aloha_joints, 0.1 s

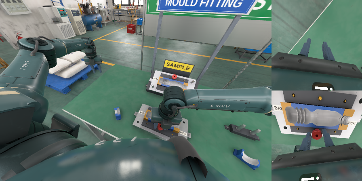R joints 91 15 -104 116 -95 77 -97, 315 -2 68, -1 0 -100, 31 -95 0, 36. L joints 98 52 -121 42 -68 76 16, 536 554 92, 1 1 -100, 50 -87 0, 37. Torso joints 418. Base. Head 24 46. Camera 103 33 497, 64 28 -72, 40 -91 0
[1.705, 0.916, -2.110, 0.741, -1.191, 1.334, 0.282, 0.33, 1.596, 0.270, -1.818, 2.030, -1.650, 1.342, -1.688, 0.33, 0.418, 0.000, 0.000, 0.000, 0.417, 0.798]

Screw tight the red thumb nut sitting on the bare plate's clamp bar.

[1.705, 0.916, -2.110, 0.741, -1.191, 1.334, 0.282, 0.33, 1.605, 0.265, -1.826, 2.027, -1.643, 1.336, -2.201, 0.33, 0.418, 0.000, 0.000, 0.000, 0.417, 0.798]
